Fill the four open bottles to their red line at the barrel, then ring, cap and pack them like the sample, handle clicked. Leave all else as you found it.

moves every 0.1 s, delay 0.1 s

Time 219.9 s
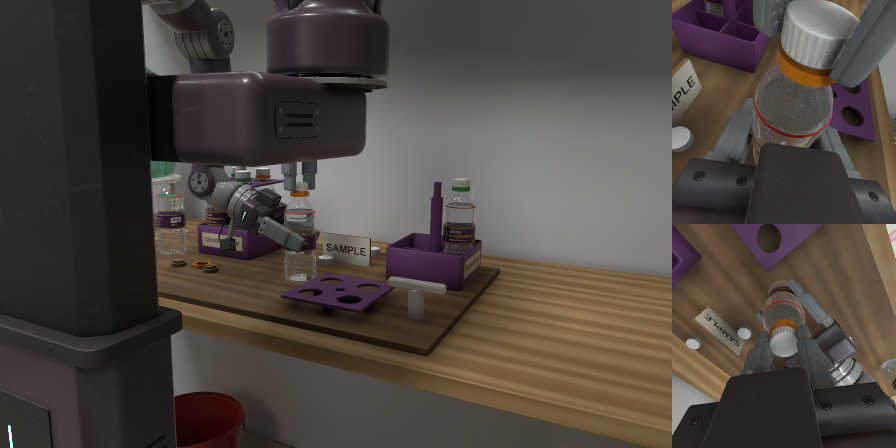C511 R483533496500600500414499450029e487414458 L488556495584542466462500407060e438462513

R500501498500507500500
hold
hold
hold
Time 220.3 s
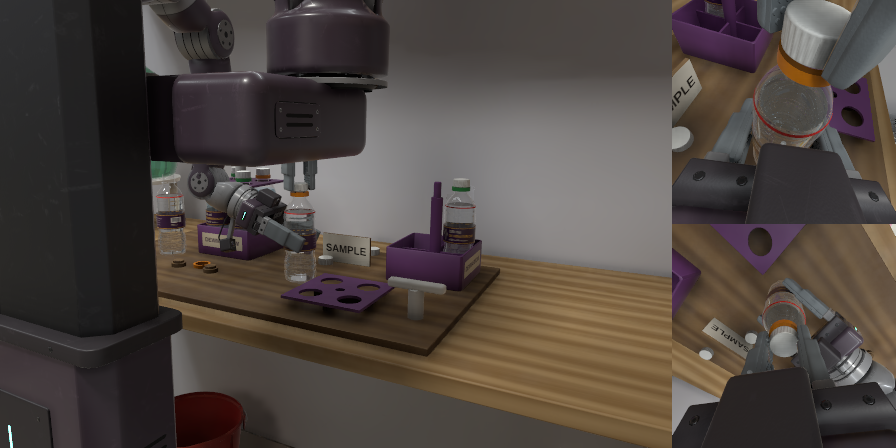C511 R483533496500600500409500458029e487414458 L488556495584542466462500407060e438462513

R499501499500500500510
R499501499500500500509
R500501498
hold
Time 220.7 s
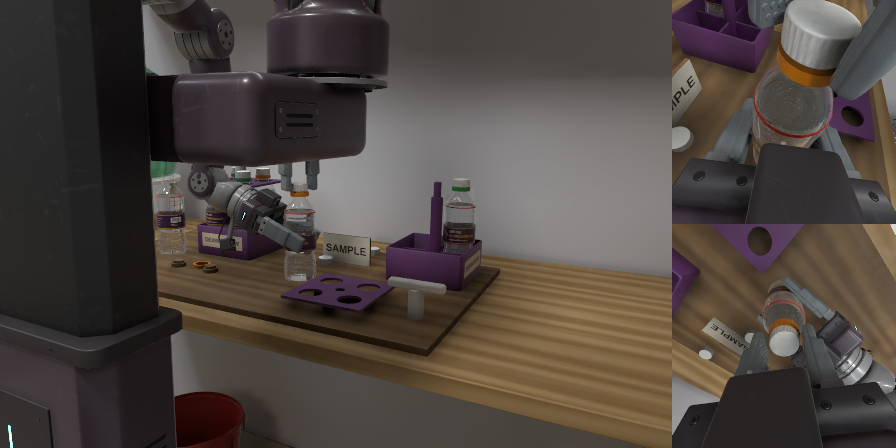C511 R483533496500600500409499458038e487414458 L488556495584542466462501407060e438462513

R500500498500491500500
R500500498501476500500
R499500498501465500500
R499501498500461499500
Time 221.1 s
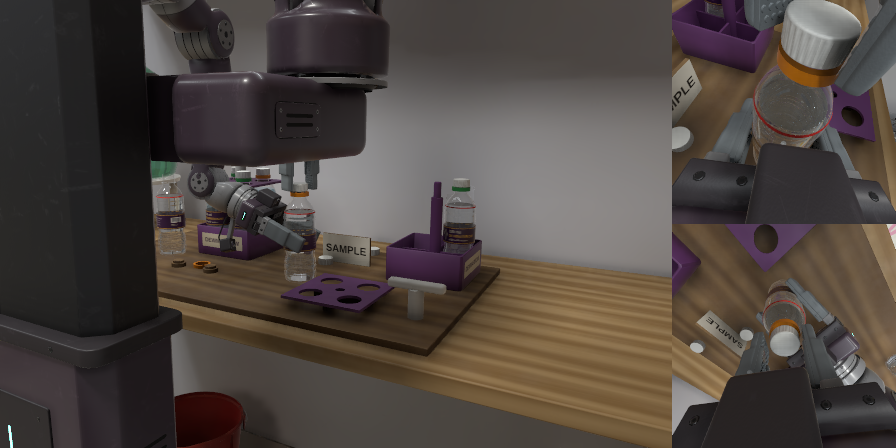C511 R483533496500600500422500437038e487414458 L488556495584542466462501407059e438462513

R500501499500461499500
R500501498500462500500
R500500498500471500500
R500500498500486500500
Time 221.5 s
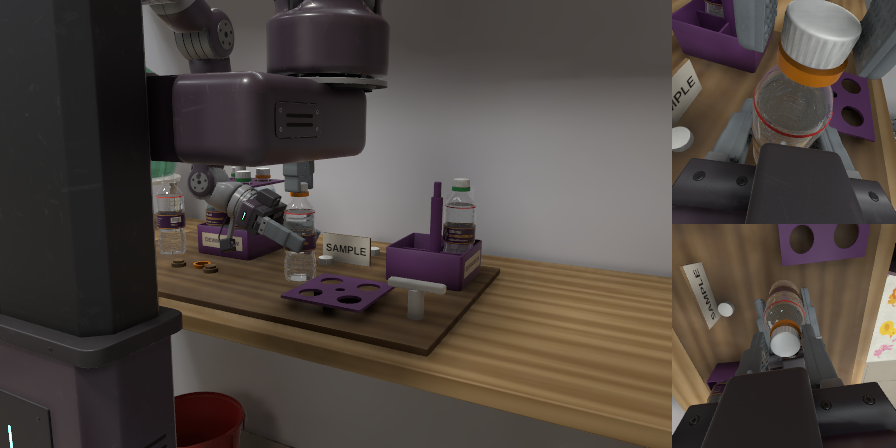C511 R483533496500600500469500405038e486414458 L488556495584542466462501407059e438462513

R500500498500497500486
R500501498500500500500
R500501499500500500492
hold
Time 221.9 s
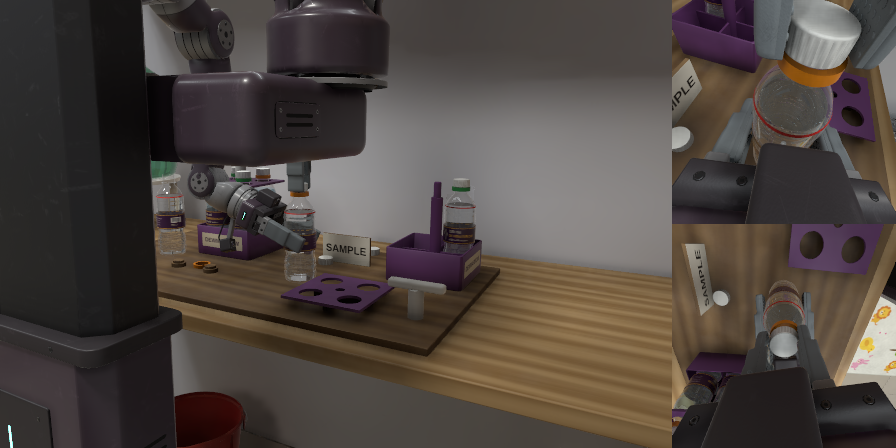C511 R483533496500600500476500403029e487414458 L488556495584542466463501407059e438462513

R500501499500506500500
R499501498500517500500
R499501498501523500500
R500501498501522500500
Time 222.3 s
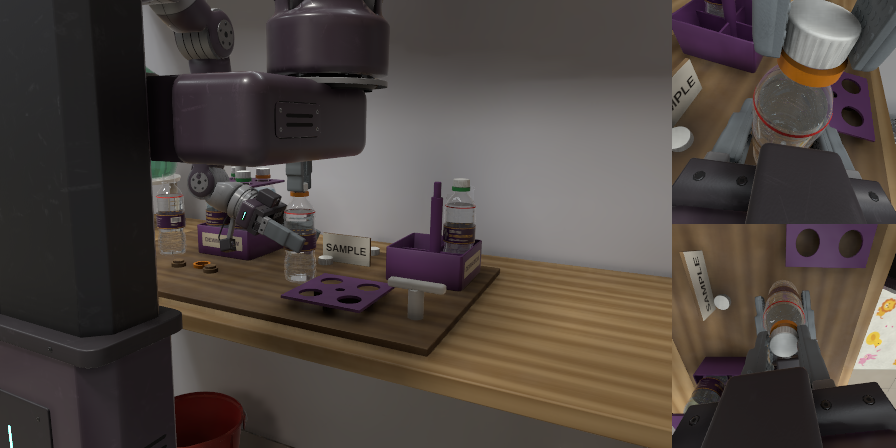C511 R483533496500600500460500408029e486414458 L488556495584542466462500407060e438462513

R500501499500518500500
R500501499500515500500
R500501499500511500500
hold
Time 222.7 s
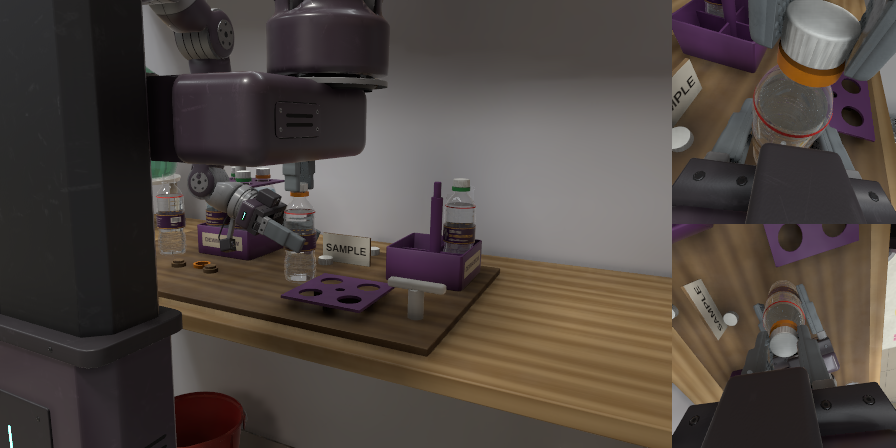C511 R483533496500600500438500422029e487414458 L488556495584542466462500407060e438462513

hold
R499501498501500500510
R499501498501500500509
R500501498500496500500
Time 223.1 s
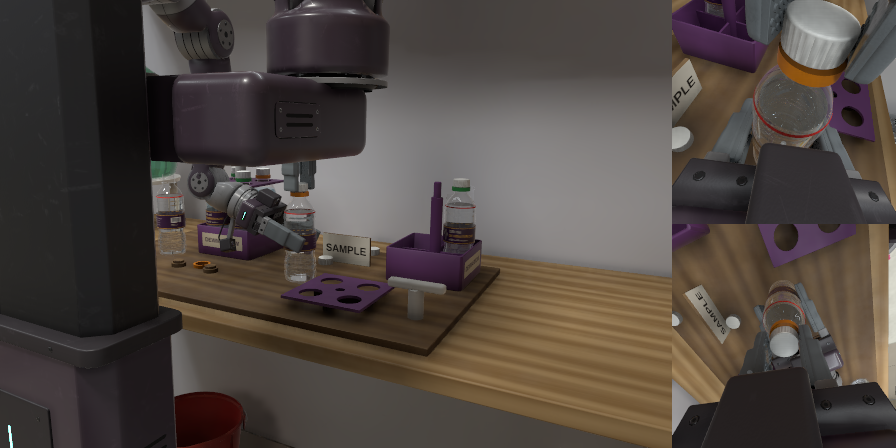C511 R483533496500600500436500423039e486414458 L488556495584542466462500407060e438462513

R501500498500478500500
R501500498500458499500
R500500498500449499500
R500501498500448499500
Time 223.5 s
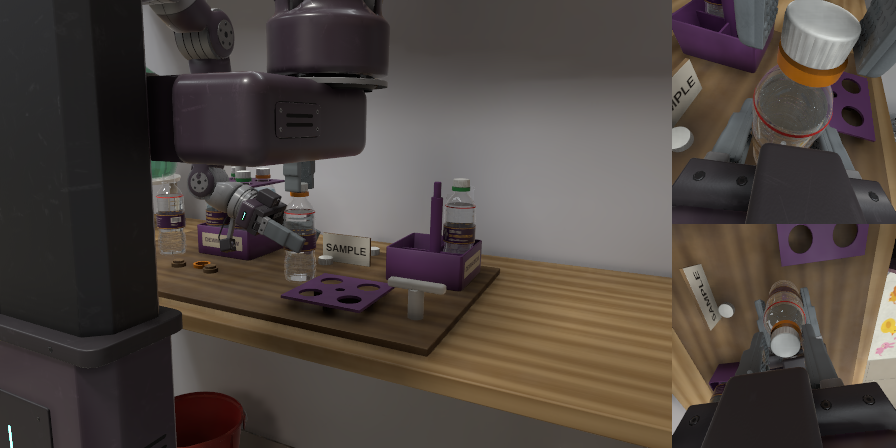C511 R483533496500600500474500403038e486414458 L488556495584542466462501407059e438462513

R500501498500448500500
R500501498500447500500
R500500498500447499500
R500500498500448499500
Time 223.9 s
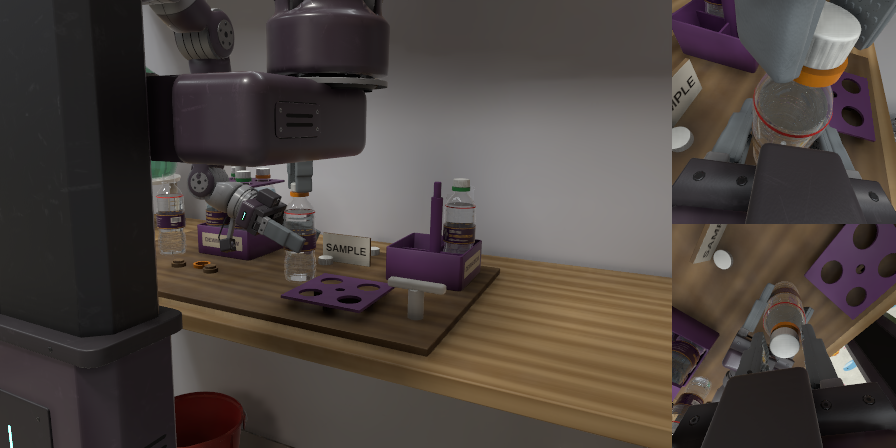C511 R483533496500600501552500414038e486414457 L488556495584542466462501407059e438462513

R499501498500448499500
R500501498500448499500
R500501499500448499500
R500501499500447500500
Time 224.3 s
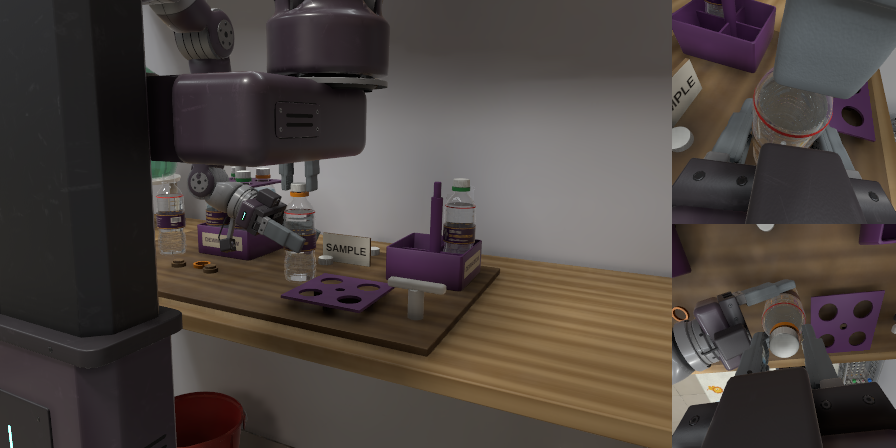C511 R483533496501600501597499478038e486414457 L488556495584542466462501407059e438462513

R500500498499448500500
R500500498500448499500
R499501498500448499500
R499501498500447499500
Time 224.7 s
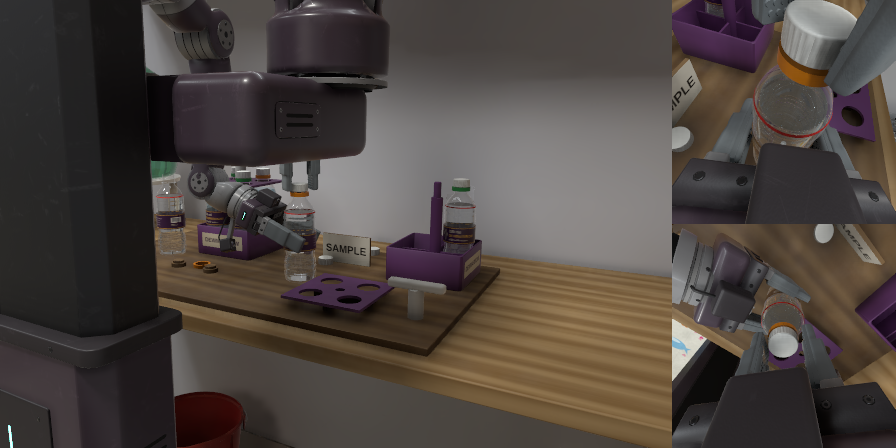C511 R483533496500600501584499555038e487414457 L488556495584542466462501407059e438462513

R500500498500447499500
R500500498500447500500
R500501498500448500500
R500501499500448499500
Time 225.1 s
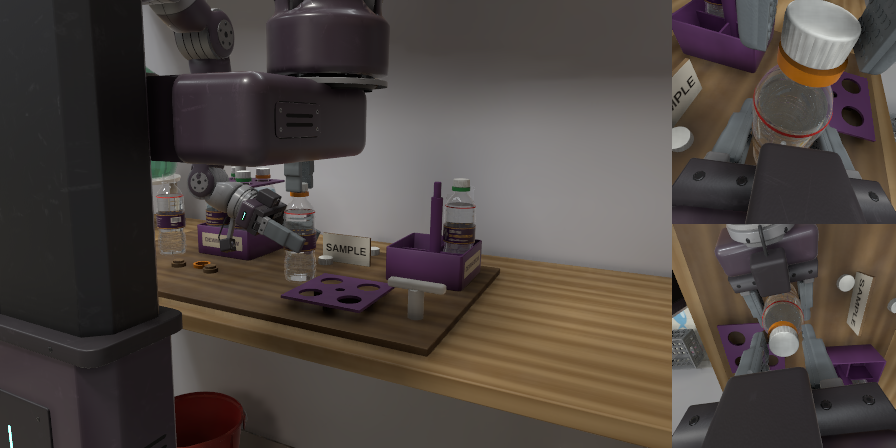C511 R483533496499600501518499598038e487414457 L488556495584542466462501407059e438462513

R500501498500448499500
R499500498500447500500
R499500498501447500500
R500500498501448500500
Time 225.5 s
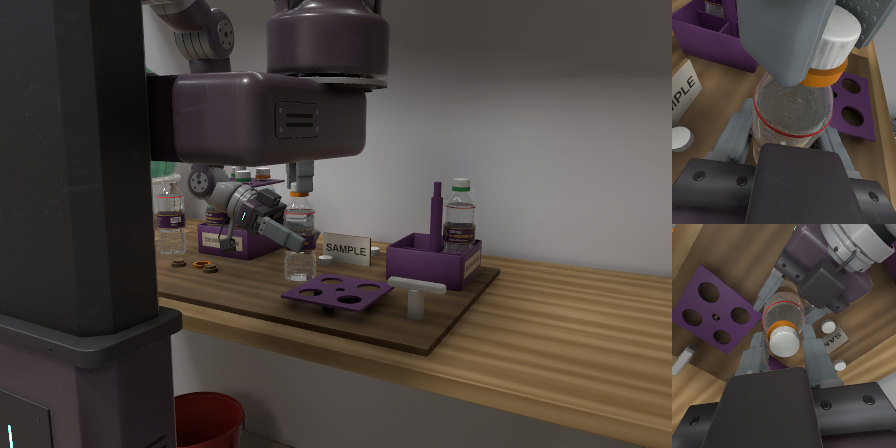C511 R483533496499600501442499582038e487414457 L488556495584542466462501407059e438462513

R500501498500448499500
R500501499500451499500
R500501498500469500500
R500500498500490500486
